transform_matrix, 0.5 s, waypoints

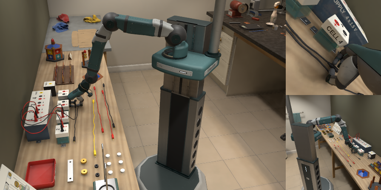R 352 -505 -3, -11 -9 -99, 64 -77 0, 6, tips 17 31 105, 18 62 108, 6 43 74. Base. Camera 1353 645 947, -72 -47 -50, -55 83 1
matrix: 0.761 0.641 -0.106 0.352 0.634 -0.768 -0.092 -0.505 -0.140 0.003 -0.990 -0.003; gripper: 0.006; thumb: 0.017 0.031 0.105; index: 0.018 0.062 0.108; middle: 0.006 0.043 0.074
base: 0.000 0.000 0.000

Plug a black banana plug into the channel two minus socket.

matrix: 0.761 0.640 -0.107 0.352 0.633 -0.769 -0.092 -0.506 -0.141 0.002 -0.990 -0.007; gripper: 0.004; thumb: 0.018 0.031 0.106; index: 0.019 0.052 0.108; middle: 0.006 0.043 0.075
